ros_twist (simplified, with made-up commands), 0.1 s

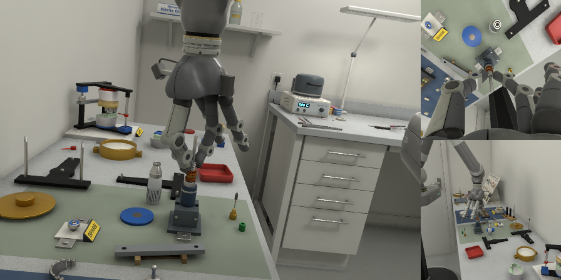R 480 -35 992, -3 -7 -100, -34 -94 8, 9, tips 0 -18 176, 30 113 166, 0 14 178, -30 115 165. Camera 293 502 1181, 28 -92 -26, -94 -32 13

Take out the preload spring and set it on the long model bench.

twist: {linear: {x: -0.005, y: -0.004, z: 0.039}, angular: {x: 0.00, y: 0.00, z: 0.00}}
gripper: {position: 0.000}
thumb: {thumb_x: 0.000, thumb_y: 0.000, thumb_z: 0.000}
index: {index_x: 0.000, index_y: -0.034, index_z: 0.018}
middle: {middle_x: 0.000, middle_y: 0.000, middle_z: 0.000}
ring: {ring_x: 0.000, ring_y: 0.000, ring_z: 0.000}
